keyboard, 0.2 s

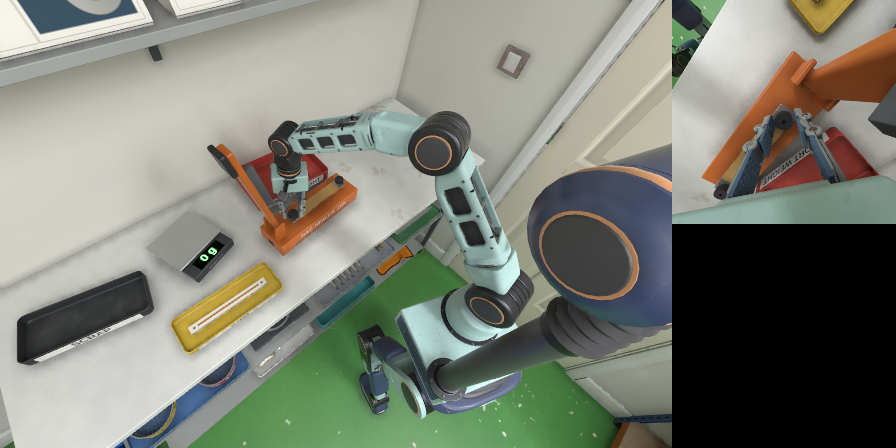R -86 766 568, 0 100 0, -99 0 -16, 36. Base. Camera 873, 5 82 57, 100 -6 0

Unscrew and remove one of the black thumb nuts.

> q15 x11
